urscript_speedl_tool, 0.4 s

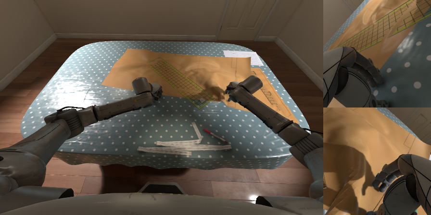R 443 646 574, 3 100 1, 20 -2 98, 47, tips 13 20 134, 25 83 135, 6 83 135, -10 43 71. L -34 646 554, -2 100 6, -51 4 -86, 33, tips 15 -26 134, 25 -75 135, 7 -75 135, -11 -44 71. Camera 663, 0 80 60, 100 0 0

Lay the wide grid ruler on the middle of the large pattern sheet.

speedl(in_tool([0.000, 0.000, 0.000, 0.00, 0.00, 0.00]), a=5) # right
rq_move(175) # right
set_thumb([0.000, -0.003, -0.002]) # right
set_index([0.000, 0.000, 0.000]) # right
set_middle([0.000, 0.000, 0.000]) # right
set_ring([0.000, 0.000, 0.000]) # right
speedl(in_tool([-0.003, -0.011, -0.060, -0.03, 0.01, 0.02]), a=5) # left
rq_move(108) # left
set_thumb([-0.003, 0.021, -0.002]) # left
set_index([-0.001, -0.035, -0.001]) # left
set_middle([0.000, -0.032, 0.000]) # left
set_ring([0.000, 0.000, 0.000]) # left
